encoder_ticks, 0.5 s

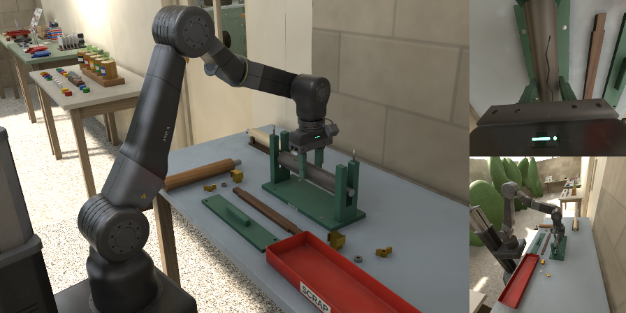R joints 3 37 75 0 68 -83, 592 -92 94, 0 0 -100, -99 16 0, 43. Torso joints 343. Base. Camera -256 -797 619, 59 71 -40, 75 -66 -6
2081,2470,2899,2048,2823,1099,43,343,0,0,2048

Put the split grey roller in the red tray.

2081,2409,2793,2048,2990,1099,33,344,0,0,2048
